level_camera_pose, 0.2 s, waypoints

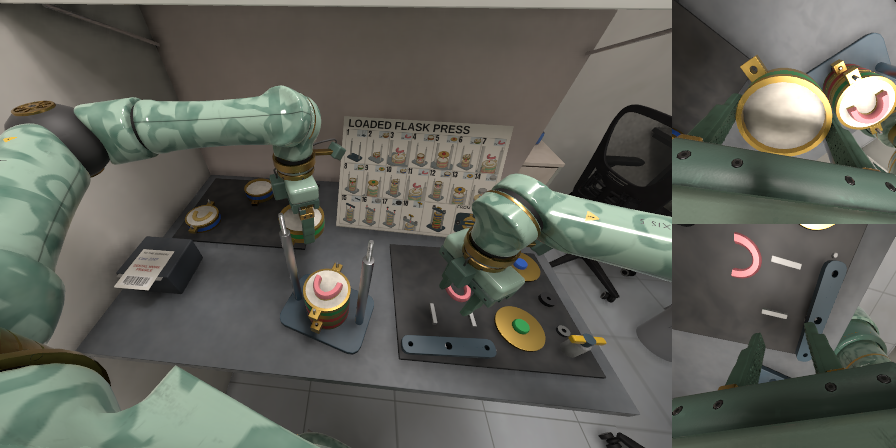R 221 419 225, 0 100 -1, 38 -1 -92, 46. L -70 363 366, -1 100 1, 35 1 -94, 92. Base. Camera 537, 0 72 70, 100 0 0
R555605306500600499538499408046 L483591341499600501535501406092 B500500500

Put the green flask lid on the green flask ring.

R568607304501600499538499408046 L492587337499600501534501406081
